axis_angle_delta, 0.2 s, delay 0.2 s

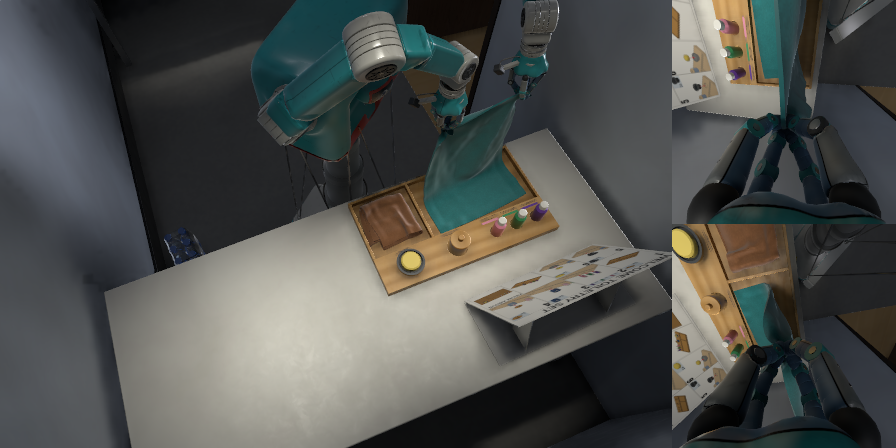R 328 -13 322, 1 0 -100, 10 99 1, 2, tips 0 -4 124, 6 0 122, 0 11 125, -8 0 124. L 471 160 327, 16 -13 -98, -98 -10 -14, 0, tips 0 9 124, 7 0 124, 0 -4 127, -7 0 124. Base. Camera 518 -799 1355, -26 36 -90, 87 48 -6

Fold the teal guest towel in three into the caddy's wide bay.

right position: 0.1 -0.2 -2.6; rotation: 0.02 -0.02 1.00 0.6; gripper: 0.0; thumb: 0.0 2.0 -1.3; index: -2.3 0.0 -1.7; middle: 0.0 -2.9 -2.0; ring: 2.6 0.0 -1.9
left position: 0.2 -0.1 -2.5; rotation: -0.48 0.88 0.00 0.1; thumb: 0.0 -1.8 -1.2; index: -2.5 0.0 -1.7; middle: 0.0 3.1 -2.0; ring: 2.6 0.0 -1.9
base: 0.0 0.0 0.0
